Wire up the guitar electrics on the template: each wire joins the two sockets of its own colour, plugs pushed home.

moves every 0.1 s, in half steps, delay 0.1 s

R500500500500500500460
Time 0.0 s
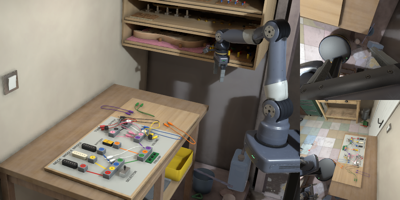C525 R602702764500600500489500599110e648615698

R493498491
R482496480498496498500
R460492458497492494500
R435488435495488491500
R419486415495484489500
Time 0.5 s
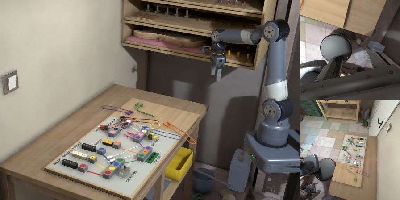C525 R596701757503600498485502599078e647615697

R409484406497482490500
R406484401497484488500
R406482401499484488500
R406484403501484490500
R408484404503486492500
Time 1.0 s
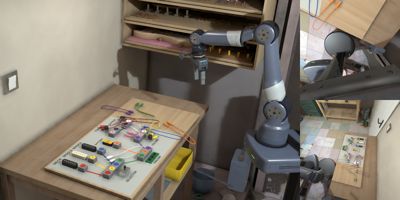C525 R570697731515599498470506595070e636617694

R406482401505490494500
R404482401507492495500
R407484406506492497500
R415486412506496501500
R435488433506498503500
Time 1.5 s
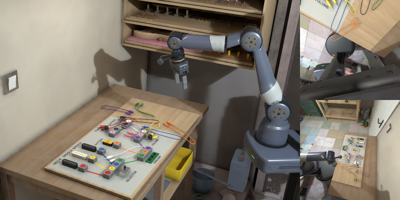C525 R545692704520598506461503592070e618623688

R458492455
R478494478
hold
R500498500
hold
hold
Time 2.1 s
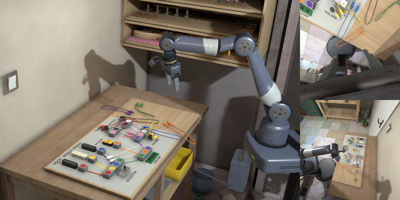C525 R536691695519598508461500592070e610628684

hold
hold
R504498502
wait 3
B502502498
B507507492
B513515483
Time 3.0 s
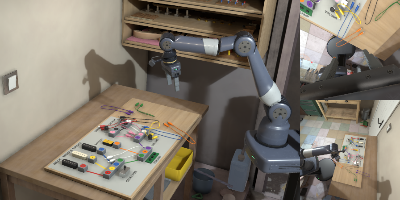C525 R536691696519598508461501592070e610628684

B520522475
R500500496502500500500 B527529468
B533534462
B537539456
B541542451
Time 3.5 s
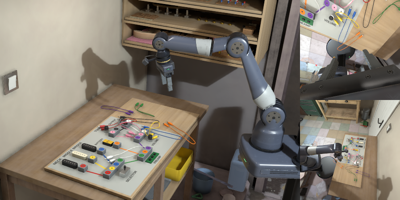C525 R528691696520598506471500596070e599628677

B544545448
B546547445
B547548444
B547547445
B546546446
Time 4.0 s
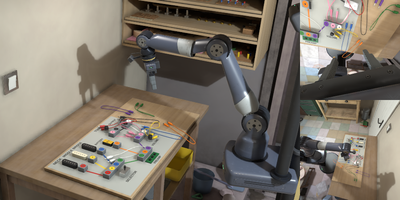C525 R510691698521598502490500600070e577628666

R502500502 B543544449
B539540454
B535536458
B530531464
B524526471
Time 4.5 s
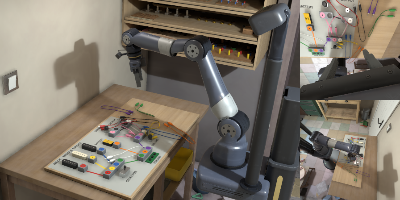C525 R495691704521598498509500600070e555628660

B517519479
B510512487
B504505494
hold
hold
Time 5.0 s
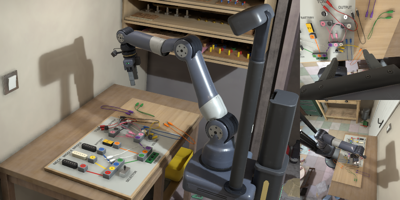C525 R490691707521598497516500599070e546628658

hold
hold
R500502500500506502460
R496508500499512506460
R490516499497524512460
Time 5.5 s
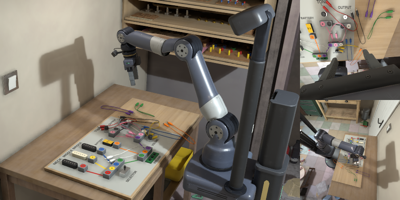C525 R490691707520598496518500598069e546628659

R484522498494534515460
R480528500492542517500
R478530500492548517500
R478530500490550517500
R480530498486550517500
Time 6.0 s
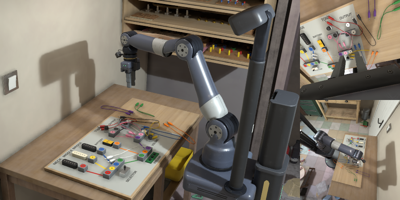C525 R485698707504599487549509587023e547628661

R478530500484550514500
R478530500485552512500
R478530498483552512500
R478528500481552510500
R478530500479554508500
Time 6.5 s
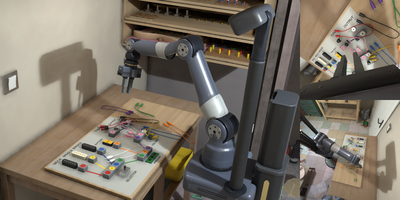C525 R478707707482595476582528550019e549629664

R478532498477554508500
R478528500475554507500
R478528500475554505500
R478530498474554503500
R478530500472554503500
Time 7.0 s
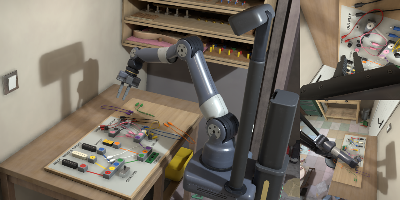C525 R472715707462587470592538495019e548631668

R478530500470554501500
R478528500470554501500
R478530500468554501500
R478530500468552499500
R478528500468552499500
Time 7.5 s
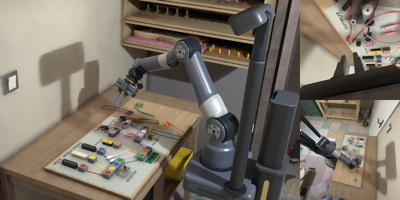C525 R465724707446578469575529440019e547634672

R478530498466552498500
R482536500470546499500
R484544500474538497500
R490558499482526498500
R494562499490516499500
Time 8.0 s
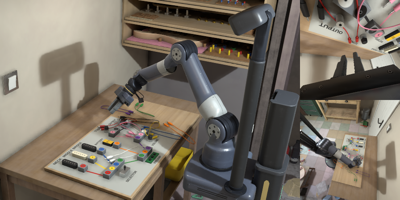C525 R459734707435571474540504408019e543638674

R498550500
R502530500
R502512498
hold
R502498498
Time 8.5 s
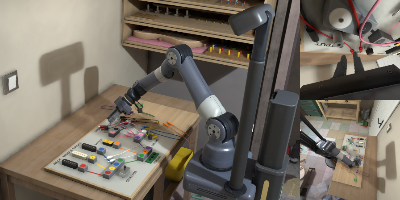C525 R459746707433571476533499406019e539644678

R502498500
R500498500
R493500493
R481504486
R472508481500502500500
R468510480
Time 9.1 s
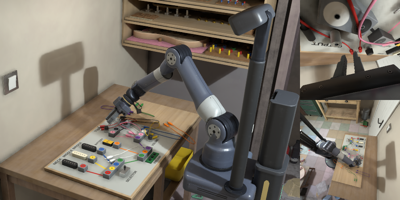C525 R456746706434571476533499406019e538644677

R479512486
R493516493
R500516498
R502514498
R502508498
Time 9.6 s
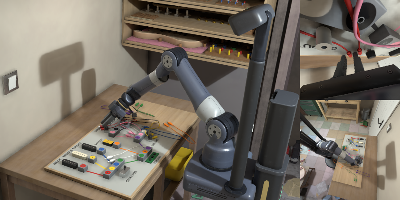C525 R451751703433571477533499405019e534647677

hold
hold
R502498500502500500480
hold
hold
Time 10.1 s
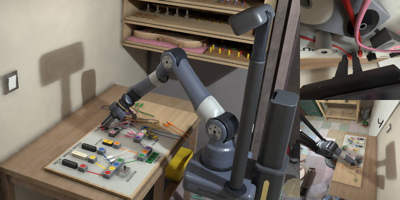C525 R452752703433571477533500405011e534648677

hold
hold
hold
R500480500
R502454500
R502420498504496500500
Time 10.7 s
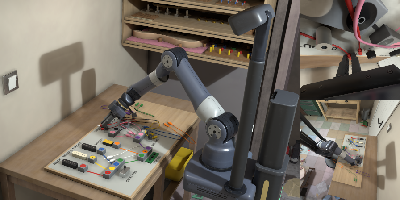C525 R451749703433571477532500405010e534647677

R502396498508490499500
R502398498518478498500
R502412498529468495500
R502422500537462492500
R502424500541458490500
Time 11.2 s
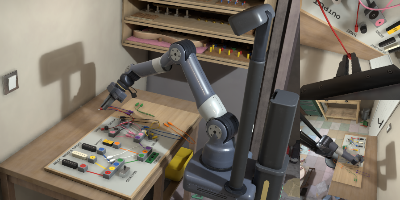C525 R451724703440577478550515415010e541636669

R504426500541458488500
R502426500544460487500
R502426500544462487500
R502428500544466485500
R504426500544468483500
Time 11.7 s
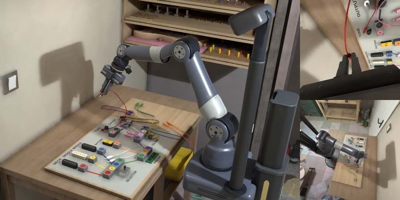C525 R451704703456589492580535451010e544630660

R504426500544470481500
R502426502542474480500
R502428502542478480500
R502426500542480480500
R504424500543482478500
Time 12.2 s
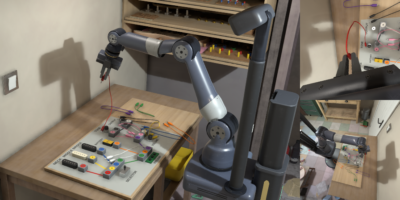C525 R451684703472594521594531489010e543627652

R504426500543486478500
R502426500541490478500
R500426496540494480500
R499428494540496480500
R497432490536498482500
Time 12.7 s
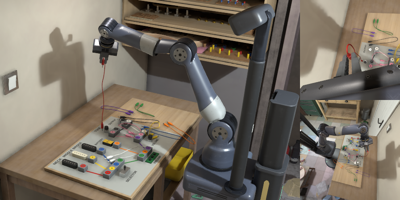C525 R451664703486583554599511508010e540627645

R496440485530502485500
R492458479521502490500
R491476475513502493500
R491490473
R489496469
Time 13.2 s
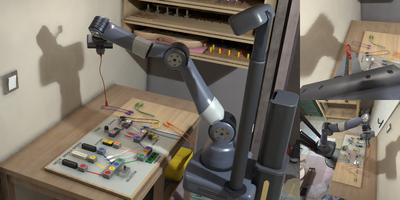C525 R449652697495571570600498509010e533631640

R486500464
R484500460500500498500
R482498458
R482498458
R484498460500500502500
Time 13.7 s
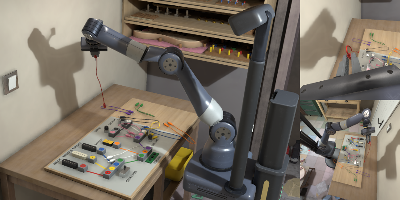C525 R444652687496571571600497509010e528635636

R486500464
R489498469
R489498473500500502500
R493498475
R494500479500500502500
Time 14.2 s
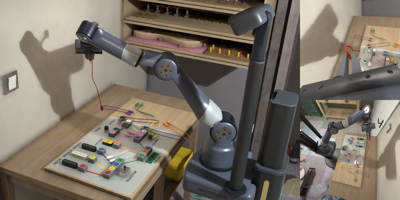C525 R439652677495571570600499509010e523639632

R496498485
R497498488
R499498492
hold
R502498500
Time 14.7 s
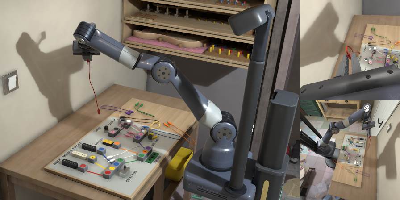C525 R438652673494571570600499509010e520641630

R504498500500500502500
hold
hold
hold
hold
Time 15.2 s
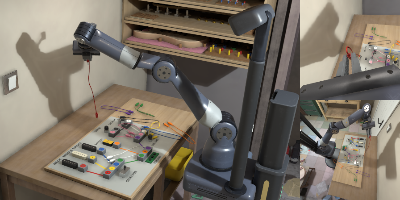C525 R438652673494571570600500509010e520641630

R504498502
hold
R504498502
hold
hold
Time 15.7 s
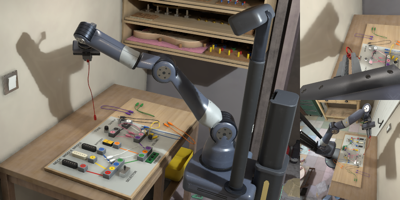C525 R438652673494571570600500509010e520641630

hold
hold
hold
hold
hold
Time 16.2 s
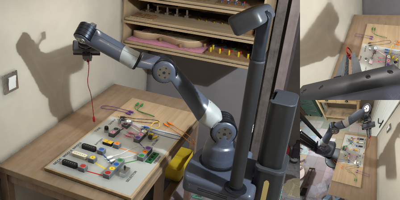C525 R438652674494571570600500509010e520641630

hold
hold
hold
hold
hold
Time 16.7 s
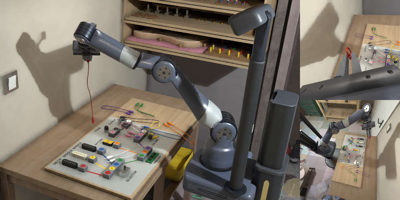C525 R438652673494571570600500509010e520641630

hold
hold
hold
hold
hold
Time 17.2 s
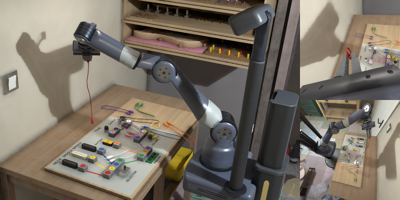C525 R438652673494571570600500509010e520641630

hold
hold
hold
hold
hold
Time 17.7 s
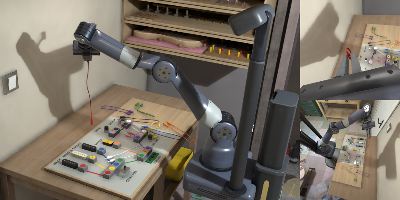C525 R438652673494571570600500509010e520641630

hold
hold
hold
hold
hold
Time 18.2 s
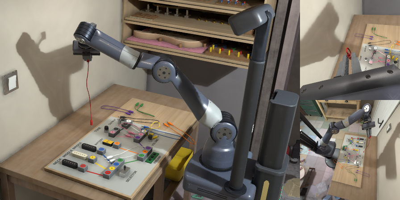C525 R438652673494571570600500509010e520641630

hold
hold
hold
hold
hold
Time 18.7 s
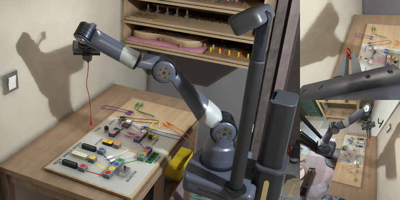C525 R438652673494571570600500509010e520641630

hold
hold
hold
hold
hold
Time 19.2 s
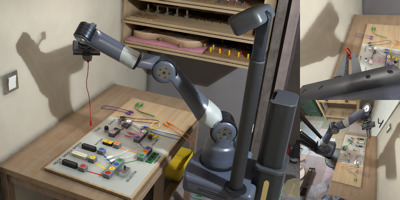C525 R438652673494571570600500509010e520641630

R502510498
R501528492500500498500
R498548484
R499564474
R509562457
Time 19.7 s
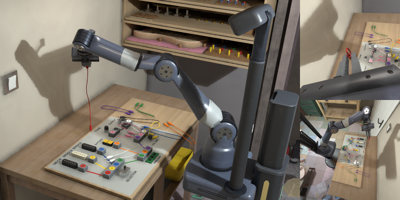C525 R437660671495571571600499509010e522639629

R520552440498502500500
R532544427
R539542418
R542540412498500498500
R542540410
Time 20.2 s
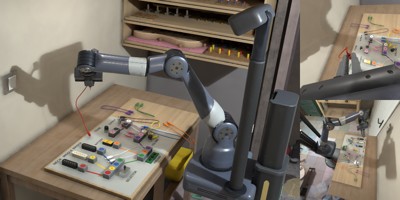C525 R444675651496571570600498508010e530632622

R542540412500500500500
R541540414500500502500
R537540421500500502500
R531546431500498502500
R529558439
